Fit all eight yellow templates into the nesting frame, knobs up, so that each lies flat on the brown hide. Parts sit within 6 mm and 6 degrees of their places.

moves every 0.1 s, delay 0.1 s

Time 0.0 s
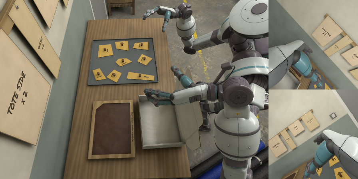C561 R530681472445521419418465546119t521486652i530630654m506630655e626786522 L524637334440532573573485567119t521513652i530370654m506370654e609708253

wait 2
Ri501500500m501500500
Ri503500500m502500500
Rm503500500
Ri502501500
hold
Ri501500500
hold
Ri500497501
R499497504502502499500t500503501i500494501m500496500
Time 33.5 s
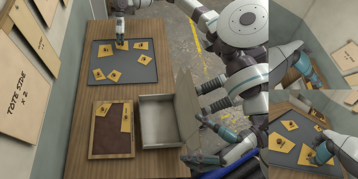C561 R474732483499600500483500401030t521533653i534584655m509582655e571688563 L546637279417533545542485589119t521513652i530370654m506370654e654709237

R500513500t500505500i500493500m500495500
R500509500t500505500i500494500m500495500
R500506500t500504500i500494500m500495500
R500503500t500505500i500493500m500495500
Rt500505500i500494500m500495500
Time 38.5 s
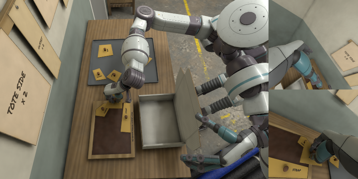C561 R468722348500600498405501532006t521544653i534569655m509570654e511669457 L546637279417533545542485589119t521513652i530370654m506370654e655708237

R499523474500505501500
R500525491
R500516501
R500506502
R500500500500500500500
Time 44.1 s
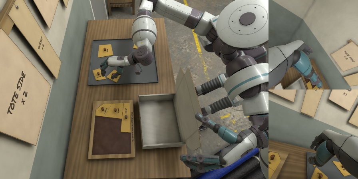C561 R458708397452586485414455523036t521530653i534586655m509586654e524666512 L546637279417532545542485589119t521513652i530370654m506370654e655709237

R488500554502496500500e529507550
R488500554502497500500e531507549
R488499555502497500500e533507546
R488499555502497499500e534507543
R487500555503497496500e533507538
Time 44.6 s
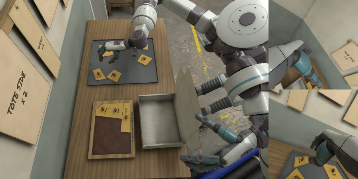C561 R451708428454587486412455515036t521530653i534586655m509586654e541669537 L546637279417532545542485589119t521513652i530370654m506370654e655709237

R486501554504497492500e530503531
R486503553505496489500e527499525
R486505551505496486500e522497519
R486507549506497484500e516498514
R487513545506497483500e508497506
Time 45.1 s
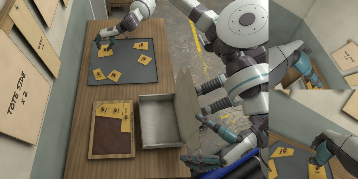C561 R445711453473596492404473506036t521530653i534586655m509586654e553670549 L546637279417532545542485589119t521513652i530370654m506370654e655708236

R488518540506497483500
R490525533505497484500
R491532525505497485500
R494533515503498491500
R498528507502500496500
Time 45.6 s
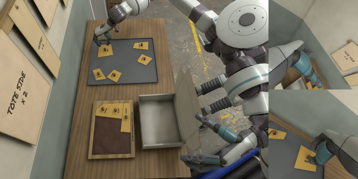C561 R441726469500600499400500500036t521530653i534586655m509586654e552671549 L546637279417533545542485589119t521513652i530370654m506370654e655708236

R500516503e499503500
Re500499500
R500499499
hold
hold
